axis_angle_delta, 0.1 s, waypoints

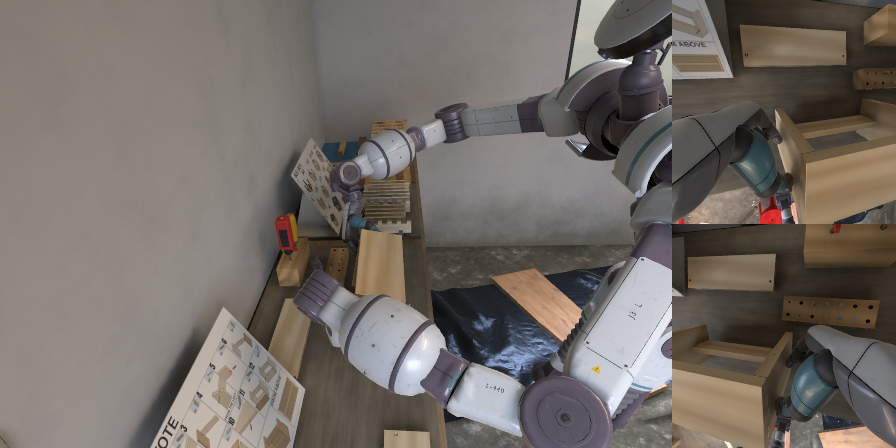R 609 -165 974, -71 55 -44, 51 -3 -86, 34, tips 16 26 152, 20 106 155, 9 54 92. L 605 156 973, -71 -55 -45, -51 -4 86, 34, tips 16 -26 152, 20 -106 154, 9 -55 91. Base. Camera 536 945 1704, 14 -86 -49, -99 -11 -9

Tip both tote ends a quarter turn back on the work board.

right position: -1.1 1.4 0.8; rotation: 0.18 -0.98 0.03 12.1; gripper: 3.2; thumb: 0.7 -0.2 0.1; index: 0.2 -0.7 0.0; middle: 0.0 0.0 -0.6
left position: -1.1 -1.3 0.8; rotation: -0.18 -0.98 -0.04 12.3; gripper: 0.3; thumb: 0.6 -1.4 -0.1; index: 0.5 2.9 -0.3; middle: 0.0 0.0 -0.5
base: 0.0 0.1 0.0
